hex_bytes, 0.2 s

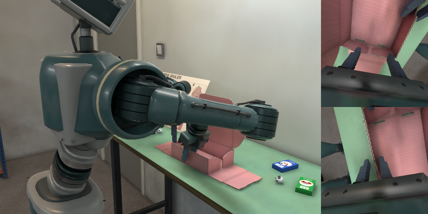R 100 466 1040, -21 93 31, 81 -1 58, 24. L 84 432 1162, 0 100 -1, -79 0 -61, 68. Base. Camera 504, 0 25 97, 100 1 0

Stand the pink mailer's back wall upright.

8008056CC800800800C4B7FD7FB8017F480580661E800800800
